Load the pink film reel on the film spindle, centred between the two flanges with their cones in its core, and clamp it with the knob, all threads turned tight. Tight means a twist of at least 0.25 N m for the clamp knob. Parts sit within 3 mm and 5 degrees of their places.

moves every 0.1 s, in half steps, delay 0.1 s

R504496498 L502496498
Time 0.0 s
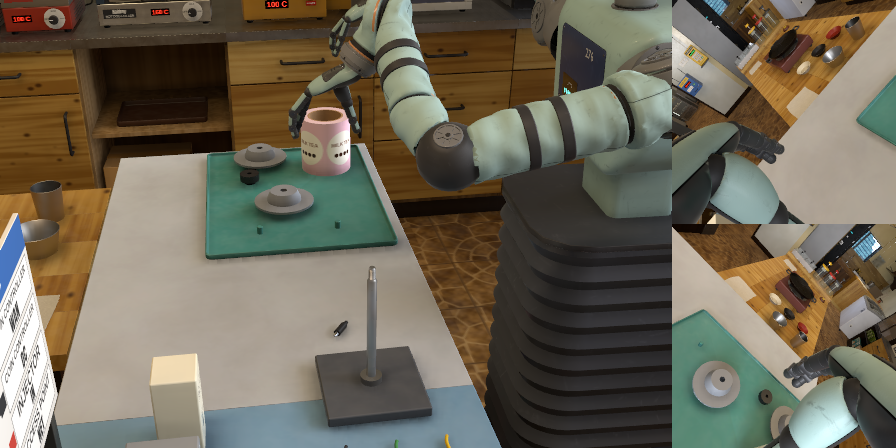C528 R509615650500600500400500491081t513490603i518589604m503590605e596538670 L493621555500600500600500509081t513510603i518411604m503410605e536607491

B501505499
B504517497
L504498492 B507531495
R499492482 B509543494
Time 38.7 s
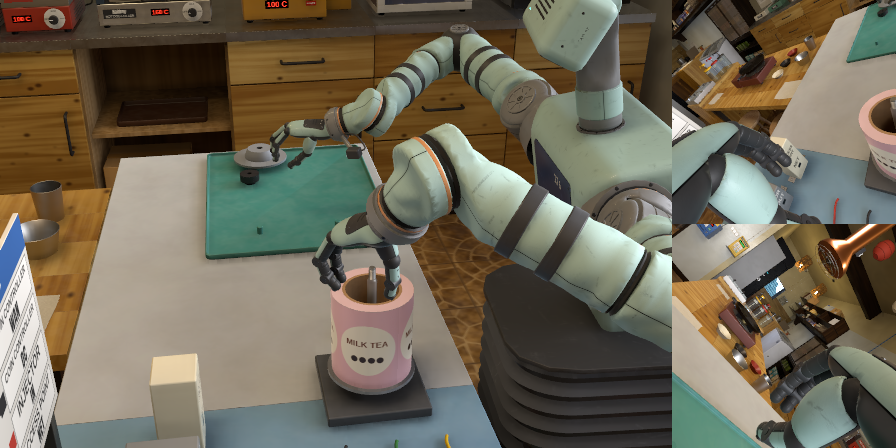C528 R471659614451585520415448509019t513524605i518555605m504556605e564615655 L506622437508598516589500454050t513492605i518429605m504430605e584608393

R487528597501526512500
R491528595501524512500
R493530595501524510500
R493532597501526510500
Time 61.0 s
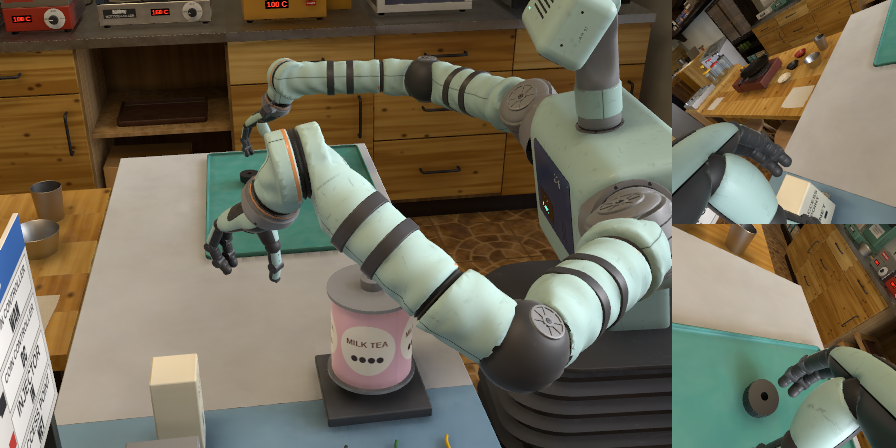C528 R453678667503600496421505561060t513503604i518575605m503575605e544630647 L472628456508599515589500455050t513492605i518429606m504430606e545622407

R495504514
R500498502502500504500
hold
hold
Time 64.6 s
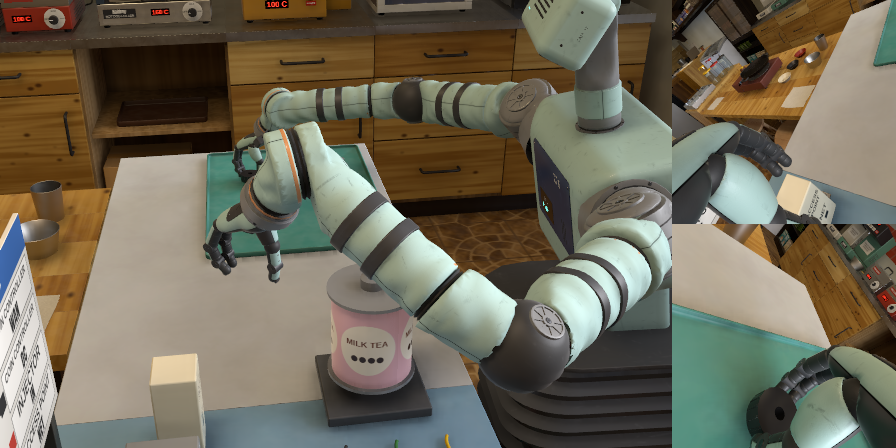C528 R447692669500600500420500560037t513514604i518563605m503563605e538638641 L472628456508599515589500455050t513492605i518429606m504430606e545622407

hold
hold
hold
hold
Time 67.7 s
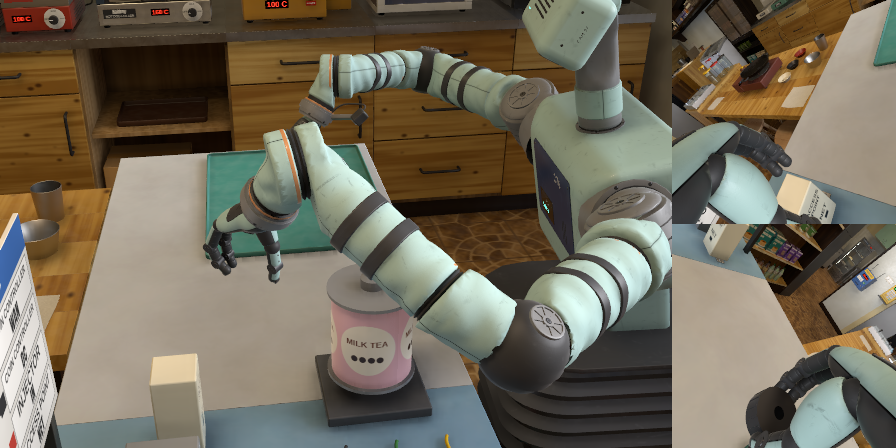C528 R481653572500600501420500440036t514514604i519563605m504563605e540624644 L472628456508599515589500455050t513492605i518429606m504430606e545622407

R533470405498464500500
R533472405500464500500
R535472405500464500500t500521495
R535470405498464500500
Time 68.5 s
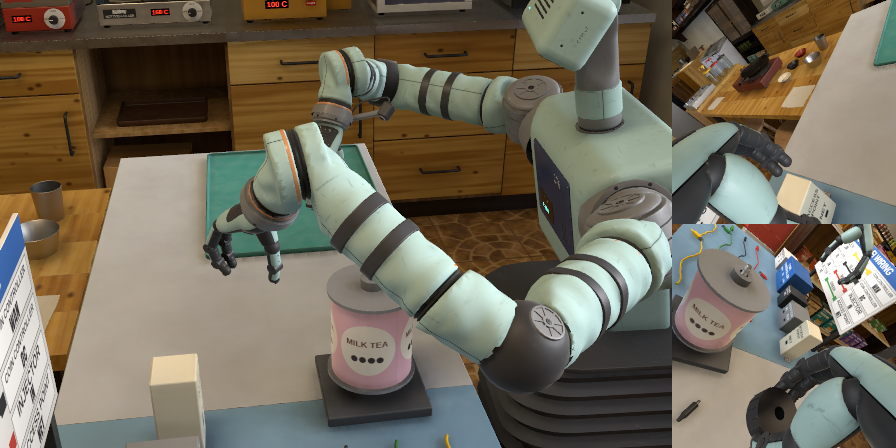C528 R495641529500600500465500406036t513514604i519563605m504563605e517622616 L472628455508599515589500455050t513492605i518429606m504430606e545622407

R534474409500464500500
R536476409498464500500
R535482407498466500500
R535488407498466500500
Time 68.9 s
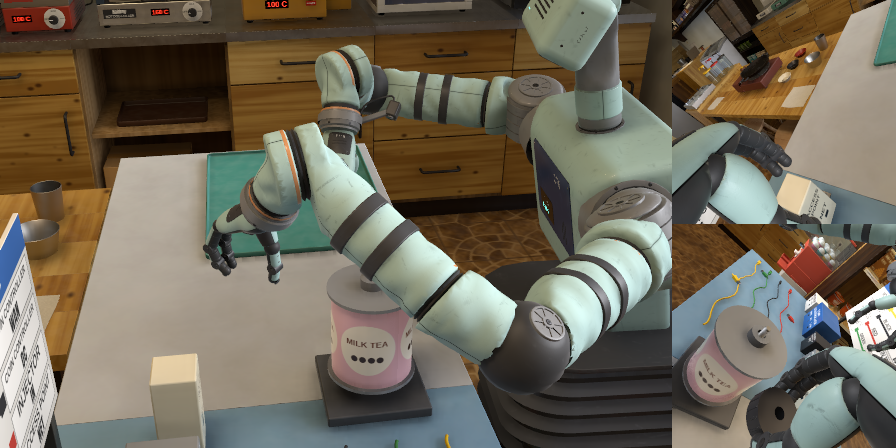C528 R501637511500600501489501401036t513514604i519563605m504563605e512619601 L472628455508599515589500455050t513492605i518429606m504430606e545622407

R534494409498464500500t502521495
R534498415498466500500
R527502434498474502500
R517502457498484502500
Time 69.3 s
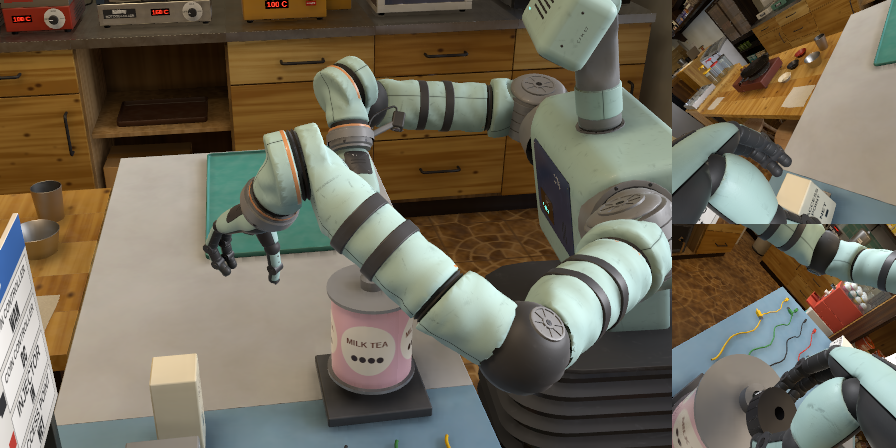C528 R510636488500600501519501402036t513514604i519563605m504563605e510619576 L472628455508599515589500455050t513492605i518430606m504430606e545622407

R509500481498492500500
R504498498
hold
R502496504498502500500
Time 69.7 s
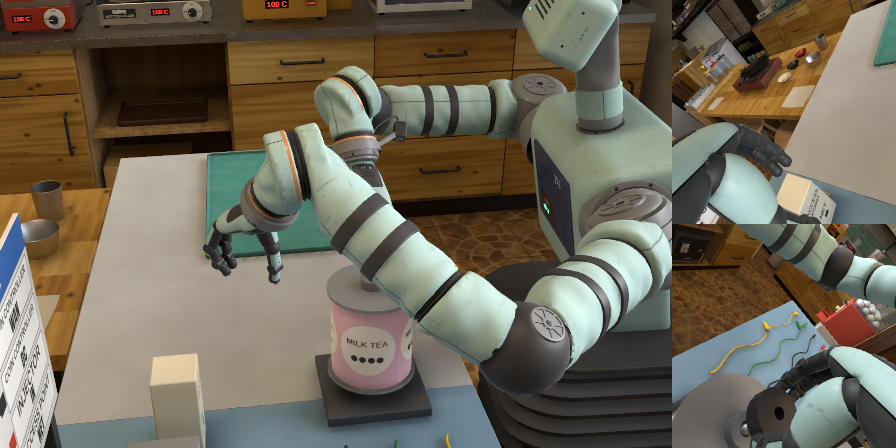C528 R511637484500600501525501403036t513514604i519563605m504563605e511619573 L472628455508599515589500455050t513492605i518429606m504430606e545622407

R502496502
R502498502
R500502502e500514496
R500508504
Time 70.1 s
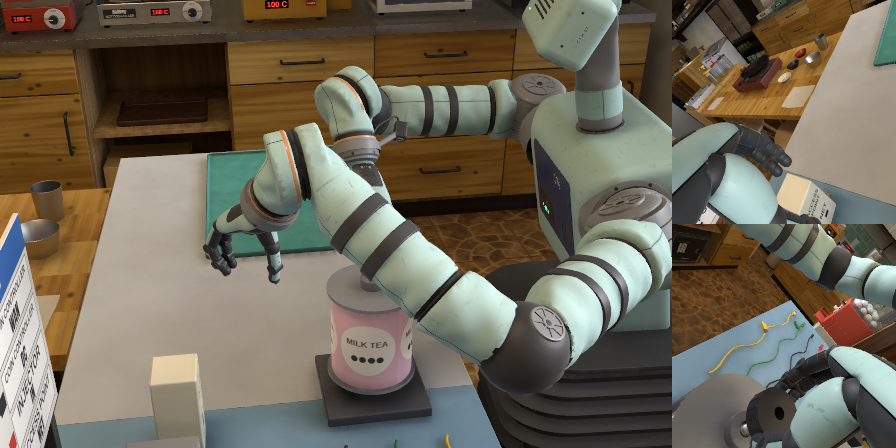C528 R511637484500600500524500403036t513514604i519563605m504563605e511620573 L472628455508599515589500455050t513492605i518429606m504430606e545622407

R500508504
R500506504
R502504502
R502504502t503521495m500492498
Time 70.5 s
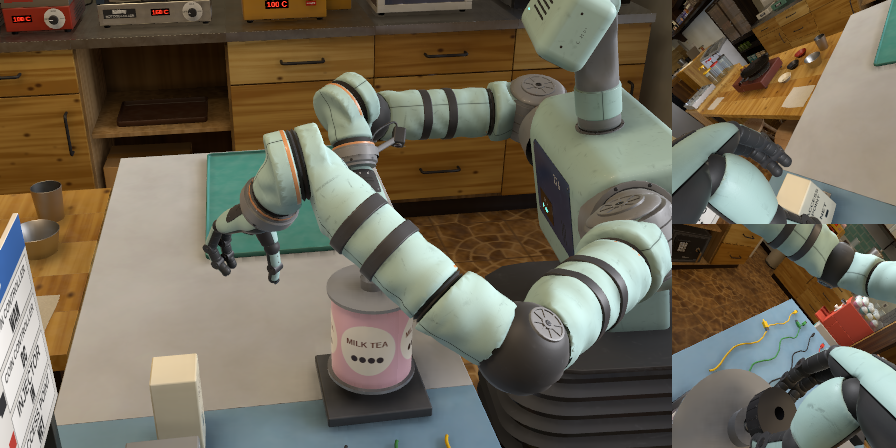C528 R510639484500600500524500403036t513514604i519563605m504563605e511622573 L472628455508599515589500455050t513492605i518429606m504430606e545622407

R502504502
R502502502
R502500502
hold
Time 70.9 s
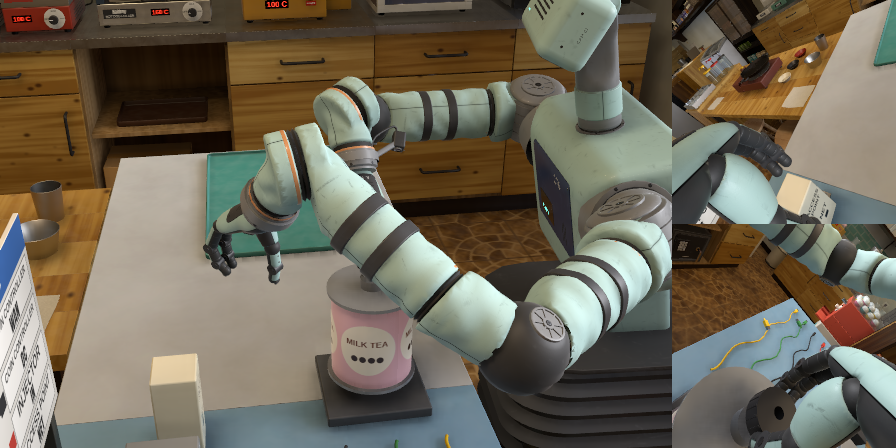C528 R510640484500600500524500403036t514514604i519563605m503563605e511623573 L472628455508599515589500455050t513492605i518430606m504430606e545622407

hold
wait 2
R502496506
R502498506
R502498506
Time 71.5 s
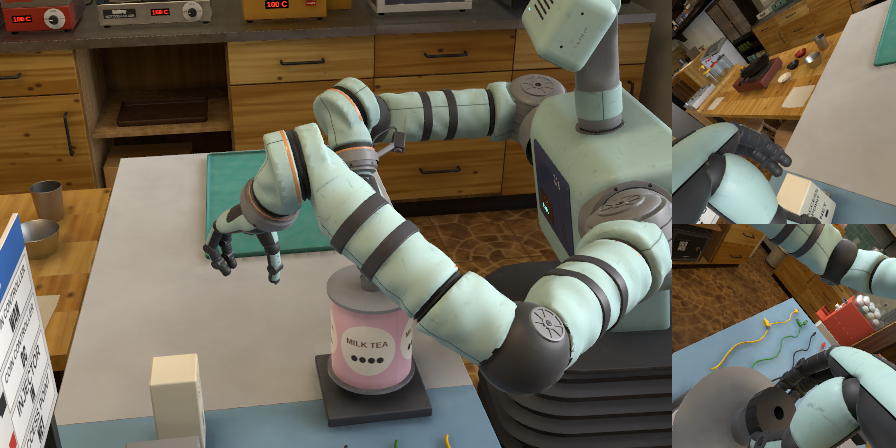C528 R510641484500600500524500403036t514514604i519563605m503563605e511623573 L472628455508599515589500455050t513492605i518429606m504430606e545622407

Rt501521495
L502496504
hold
R502498504
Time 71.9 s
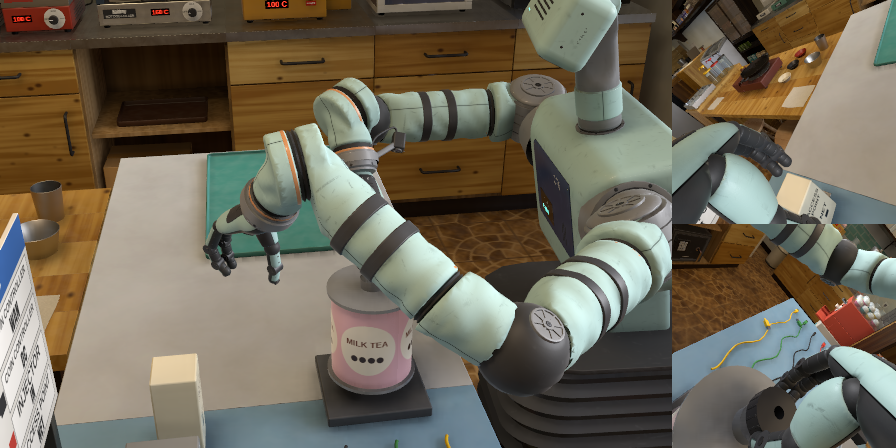C528 R510641484500600500524500403036t514514604i519563605m503563605e511623574 L472628455508599515589500455050t513492605i518429606m504430606e545622407

R502502504
R502506504
R502506504
R502504504500524502500
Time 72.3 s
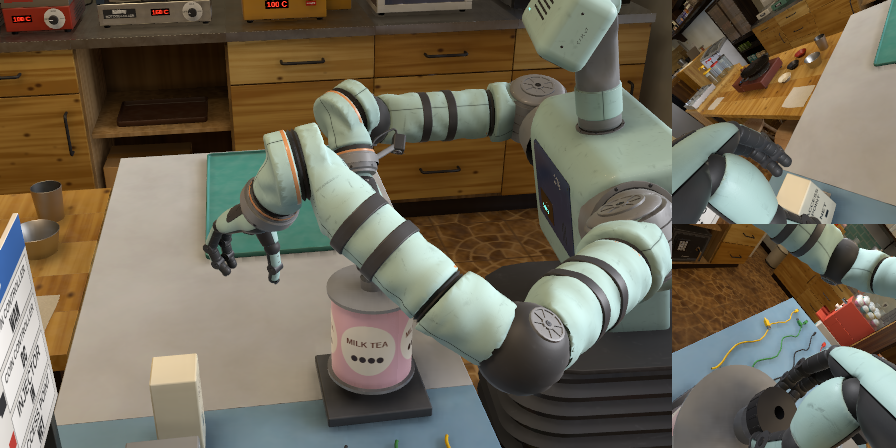C528 R510642484500600500524500403036t513515604i519563605m503563605e511624574 L472628455508599515589500455050t513492605i518430606m504430606e545622407

R502502504500568502500
R500502504500598500500e500452524
R500502504500608500500
R500502504500608500500t501519496
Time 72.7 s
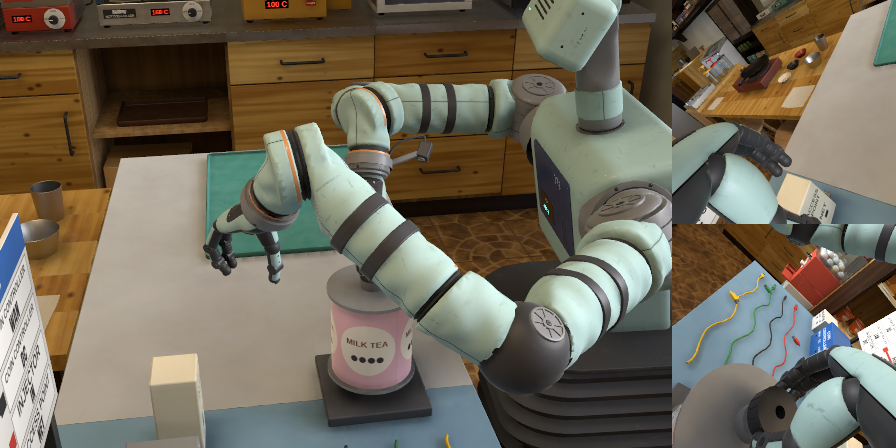C528 R510642484500600500470500405036t513515604i519563605m503564605e511613577 L472628455508599515589500455050t513492605i518429606m504430606e545622407

R500500504500608500500
R500500504500610502500e534408439
R500500506500608502500
R500500506500608502500
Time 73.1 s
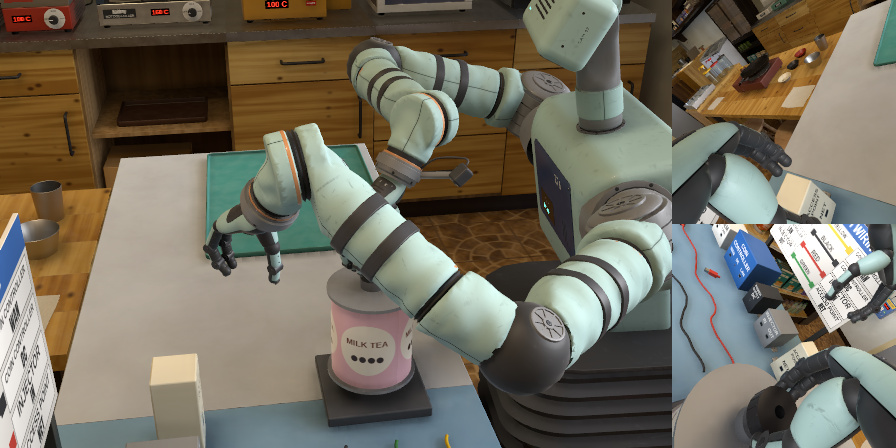C528 R510642484500600500409500458036t513515604i519563605m504564605e518592565 L472628455508599515589500455050t513492605i518429606m504430606e544622407

R498500506500610502500
R500500506500586502500t500510498i499493499m500496499
R502498506500540502500t500501500i500501500m500501500
R502498506t500499500i500502500m500502500
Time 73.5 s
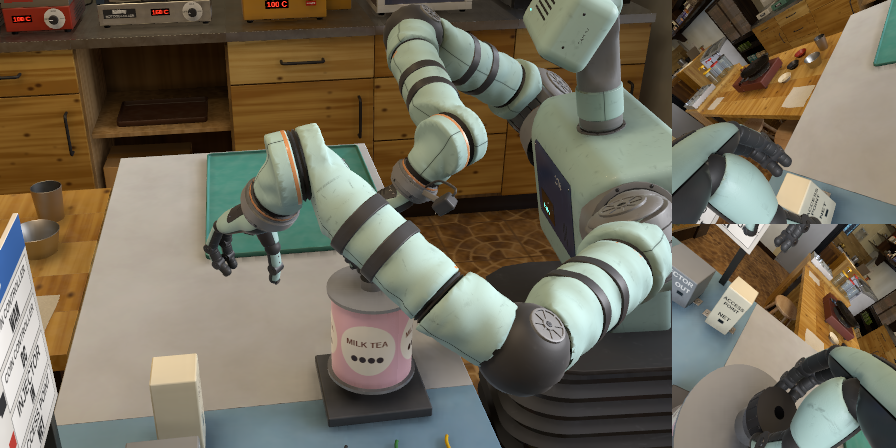C528 R510642484500600500403500525037t513514604i519563605m504563605e530581551 L472628455508598516589500455050t513492605i518429606m504430606e544622408

Rt500499500i500502500m500502500
R502498504500476500500t500499500i500502500m500503500
R504498502500434500500t499499500i500503500m500503500
R504498502500406500500t499497500i500504500m500503500e429570575
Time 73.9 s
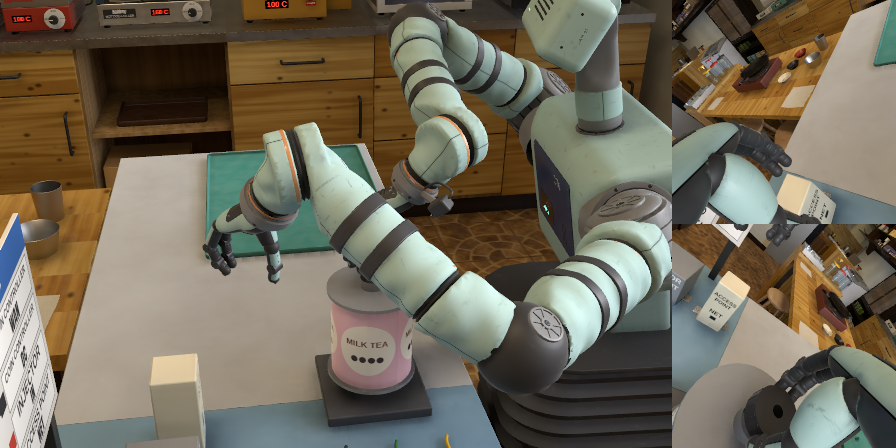C528 R510642484500600500402500518042t514511604i519565605m504565605e529581553 L472628455508599515589500455050t513492605i518429606m504430606e544622408

R502498504500400500500
R502498504500400500500t500498500
R504498504500400500500m500501500
R504498502498398500500i499500500
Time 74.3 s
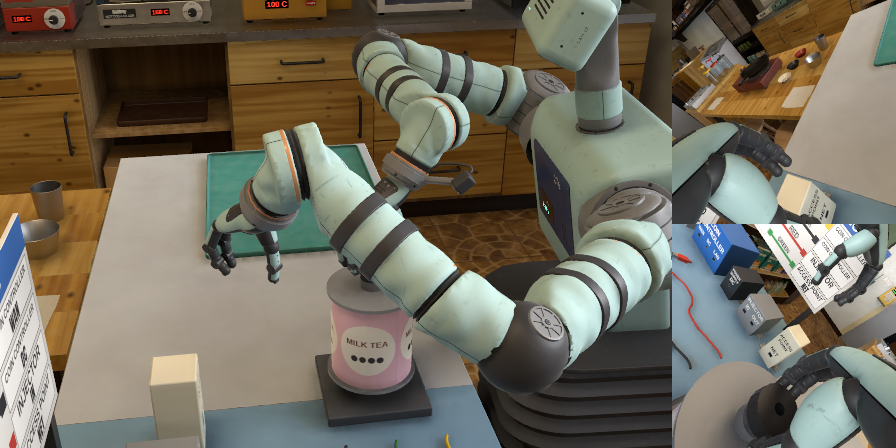C528 R510642484500600501415500447047t513509604i519569605m504568605e515598570 L472628456508599515589500455050t513492605i518430606m504430606e545622408

R502498502498398498500t499501500e478600536
R500498504500398498500
R500498504500400500500
R502498504498400500500e500558472
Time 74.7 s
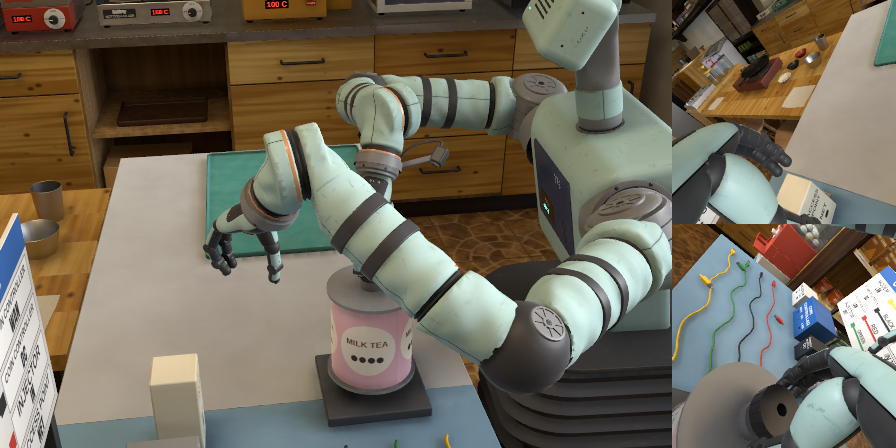C528 R510642485500600501486501401047t513509604i518569605m504569605e510620577 L472628455508599515589500455050t513492605i518429606m504430606e545622407

R502498504500398500500
R500498502500400500500
R502496502500400500500
R502496504500408500500t500505500i500495500m500495500
